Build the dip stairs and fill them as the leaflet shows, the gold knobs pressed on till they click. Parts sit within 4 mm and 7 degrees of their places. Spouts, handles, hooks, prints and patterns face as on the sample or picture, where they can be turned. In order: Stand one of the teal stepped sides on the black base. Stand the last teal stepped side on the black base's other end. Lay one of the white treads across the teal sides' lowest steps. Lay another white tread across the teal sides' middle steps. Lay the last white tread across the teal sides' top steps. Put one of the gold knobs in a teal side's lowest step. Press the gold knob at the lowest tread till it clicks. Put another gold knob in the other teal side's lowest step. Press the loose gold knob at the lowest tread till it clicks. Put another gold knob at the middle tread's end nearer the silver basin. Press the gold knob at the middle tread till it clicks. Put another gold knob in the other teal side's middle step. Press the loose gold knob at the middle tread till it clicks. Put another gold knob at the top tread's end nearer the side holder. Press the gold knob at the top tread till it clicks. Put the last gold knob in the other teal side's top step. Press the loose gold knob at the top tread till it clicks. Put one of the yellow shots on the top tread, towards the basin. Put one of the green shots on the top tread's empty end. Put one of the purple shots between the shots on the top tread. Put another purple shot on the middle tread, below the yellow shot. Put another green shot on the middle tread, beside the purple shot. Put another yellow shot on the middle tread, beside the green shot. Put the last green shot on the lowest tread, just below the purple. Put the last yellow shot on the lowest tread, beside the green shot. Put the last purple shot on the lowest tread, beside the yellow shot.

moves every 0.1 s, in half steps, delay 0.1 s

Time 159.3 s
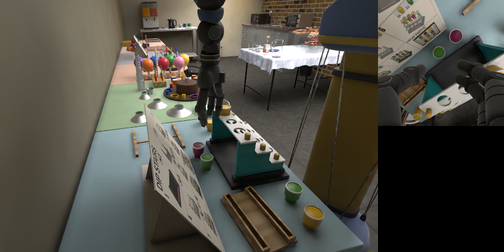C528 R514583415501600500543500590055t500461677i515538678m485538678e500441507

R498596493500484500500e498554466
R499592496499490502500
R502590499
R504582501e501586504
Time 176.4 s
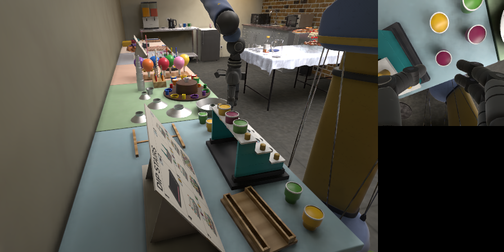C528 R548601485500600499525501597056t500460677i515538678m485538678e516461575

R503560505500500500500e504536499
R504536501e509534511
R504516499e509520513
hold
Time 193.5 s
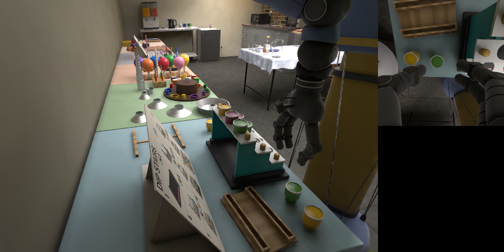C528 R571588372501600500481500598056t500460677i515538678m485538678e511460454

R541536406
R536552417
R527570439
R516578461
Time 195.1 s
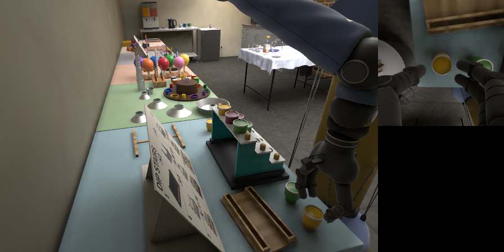C528 R580612349500600499483501599056t500460677i515538678m485538678e526477430

R502506501500502500500
R502518501
R502528501
R502532501
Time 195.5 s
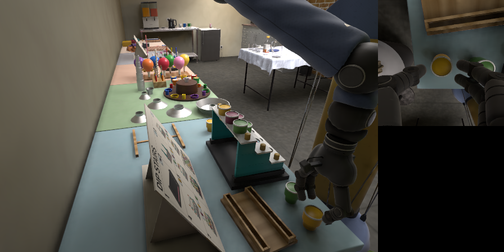C528 R580614349500600499484501599056t500460677i515538678m485538678e527479430

R502528501
R502522501t500504500i500496500m500495500
R504512501t500505500i500495500
R504504501t500505500i500495500m500495500
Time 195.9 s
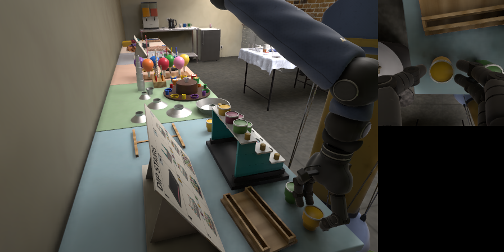C528 R580620349500600499484501599052t500462677i515537678m485536678e528483430

Rt500505500i500495500m500495500
Rt500505500i500495500m500495500
Rt500505500i500495500m500495500
Rt500500499i500499500m500499500
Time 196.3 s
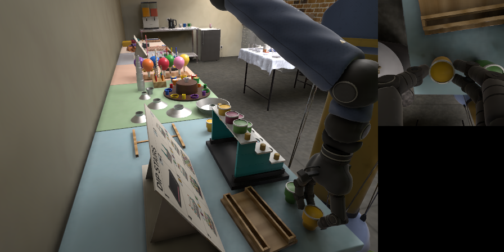C528 R580620350500600499484501599041t500468677i515531678m485531678e528483430

Rt500503499i500498499m500498499
Rt500506498i500496499m500496499
Rt500509498i500494498m500494498
R502486499
R502470501m500494498
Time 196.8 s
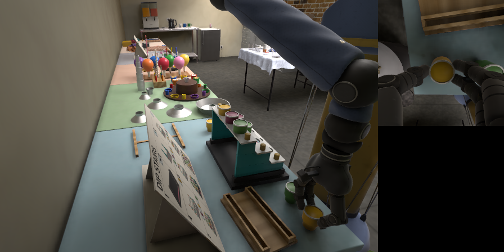C528 R580621350500600499484501599040t500469676i515531678m485530678e528483430

R501442504e486458506
R498420512m500494499
R491402524500498500500
R483400541
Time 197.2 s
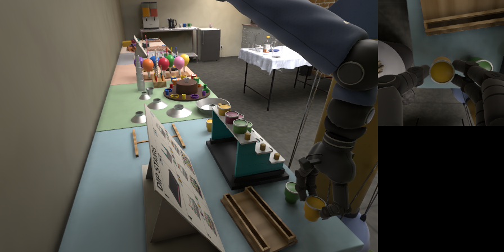C528 R580610351500600499484501599039t500469676i515530678m485530678e525476431

R476408558
R471420575502498499500
R466436586
R463448593502498499500
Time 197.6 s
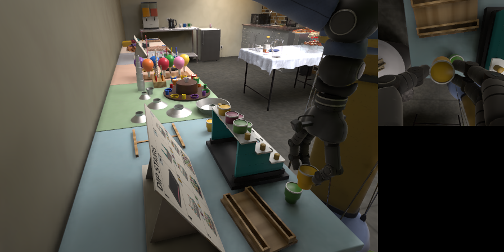C528 R575591362500600498483502598039t500469676i515530678m485530678e516463443

R460454597502498501500e457460596
R460458599502496501500
R460458597
R460458597
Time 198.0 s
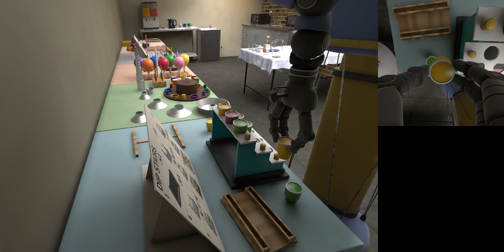C528 R566582382500600499481501598039t500469676i515530678m485530678e507455463

R462466599502496501500e470474612
R462478597e477482610
R471514575e485508583
R482552551
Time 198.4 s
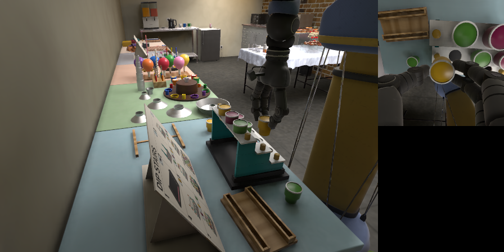C528 R557574403500600498479502598039t500469676i515530678m485530678e501449486

R491550524
R498534508
R502518501500500500500
hold
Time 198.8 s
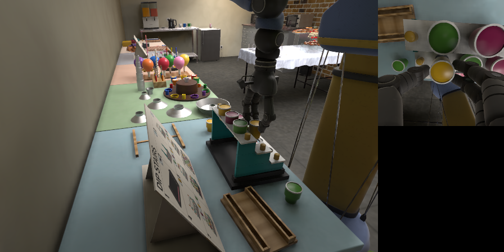C528 R554584410500600499478501598039t500469676i515530678m485530678e500456493

hold
hold
R504504499
R504510499
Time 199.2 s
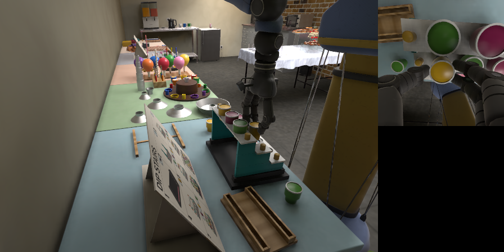C528 R554585410500600499478501598039t500469676i515530678m485530678e500456493

R504514501
R504514501
R504516501
R504518499
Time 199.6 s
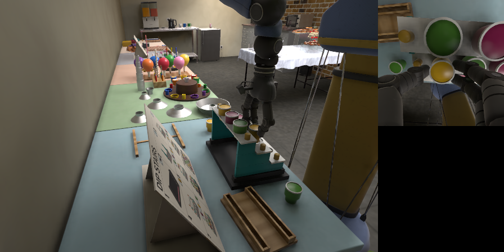C528 R555588410500600499478501598039t500469676i515530678m485530678e500459493

R502518499
R502516499
hold
hold
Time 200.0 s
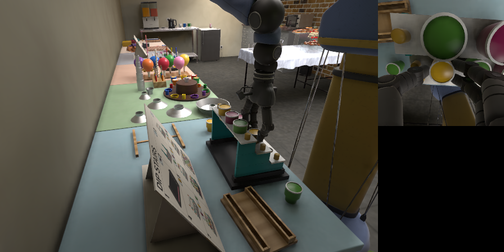C528 R555592410500600499478501598039t500469676i515530678m485530678e500462492

hold
hold
R502496501t500506499i500496500m500496499
R502494501t500502500i500499500m500499500
Rt500499500i500501500m500501500
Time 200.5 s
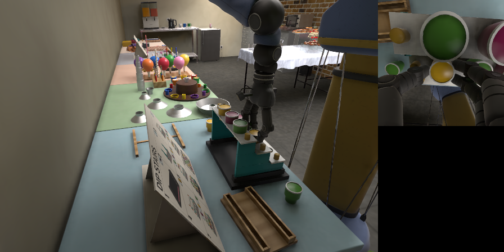C528 R555593410500600499478501598039t500469676i515530678m485530678e500462492

Rt500498500i500502500m500502500
R504496499t500498500m500502500
hold
Ri500501500
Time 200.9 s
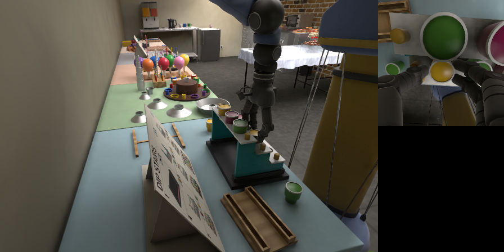C528 R555592410500600499478501598043t500466677i515532678m485532678e500462492

hold
R502490501
R502478501
R505458497t500495500i500505500m500506500
R507438492t500494500i500506500e497460503
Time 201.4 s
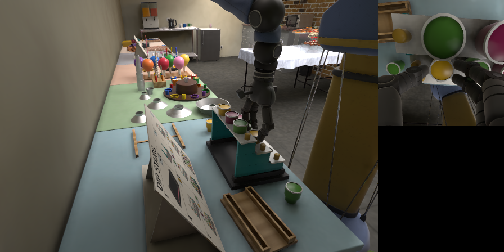C528 R555590410500600499478501598044t500466677i515533678m485532678e500460493

R519444472500498500500e501462475
R539474441
R553508414502496501500
R558530405502496501500
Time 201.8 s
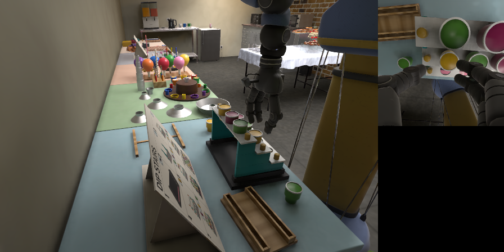C528 R558581404500600498478502597055t500460677i515538678m485538678e501454486

R557540407500496500500
R557546415500496500500e534540400
R550554425500496500500e535542410
R542566436e532548428
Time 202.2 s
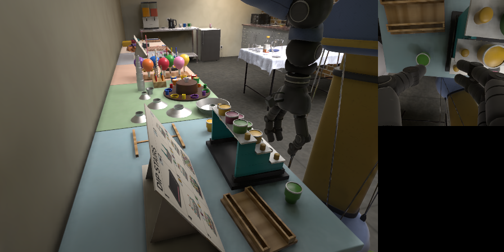C528 R570589385501600500475500597056t500460677i515538678m485538678e508462462

R533578452e528562450
R522582467e522564469
R512572483e515552484
R506552495e507538498
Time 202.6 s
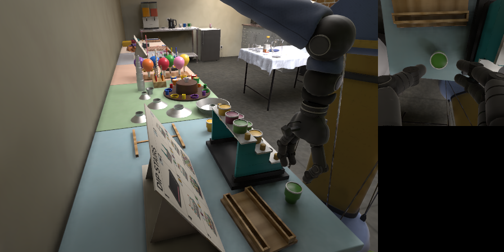C528 R577605374501600501474500596056t500460677i515538678m485538678e515473448

R504528499
R502510501498500501500
hold
hold
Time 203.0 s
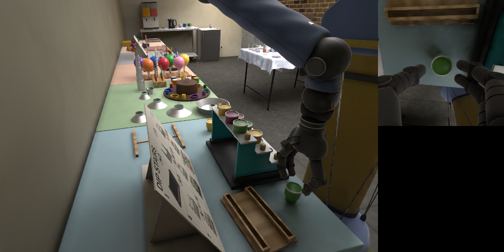C528 R577613373501600500474500596056t500460677i515538678m485538678e516478447

hold
R502506501
R502516501
R502526501
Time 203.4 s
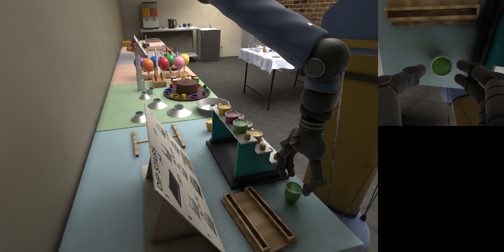C528 R577614373500600499474501596056t500460677i515538678m485538678e516478447

R502532501
R502530501
R502522501t500504500i500496500m500495500
R502510501t500505500i500495500
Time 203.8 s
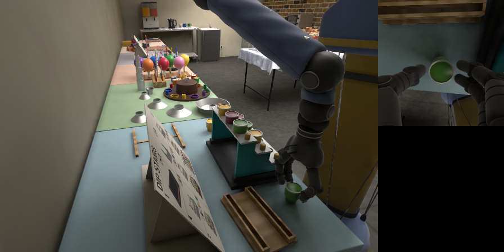C528 R577621373501600500474501596056t500460677i515538678m485538678e517483447

R504504501t500505500i500495500m500495500
Rt500505500i500495500m500495500
Rt500505500i500495500m500495500
R502498499t500505500i500495500m500495500
